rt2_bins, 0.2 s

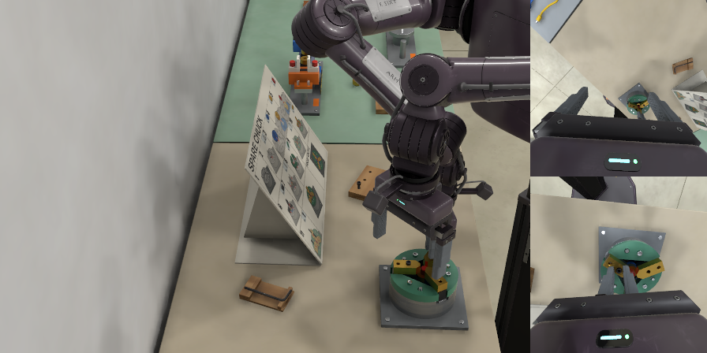R 256 -63 113, 0 0 -100, 56 83 0, 15. L 506 82 368, 0 0 -100, 0 -100 0, 110. Base. Camera 1168 626 1161, -47 -64 -61, -78 63 -5

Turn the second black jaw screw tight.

0 128 128 128 128 128 157 254 128 128 128 128 128 128 0 128 128 128
